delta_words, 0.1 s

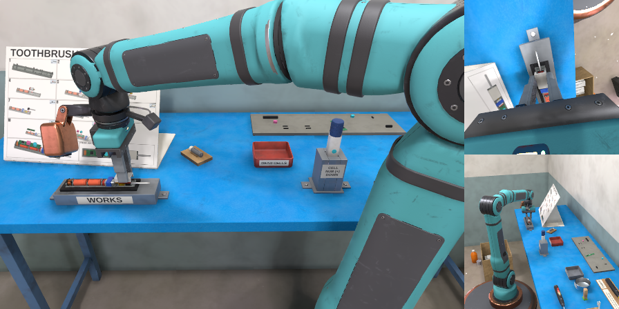R -234 395 563, 0 100 0, 1 0 -100, 21. Camera 460, 0 53 85, 100 0 0

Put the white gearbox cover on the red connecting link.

R down 5 close 21
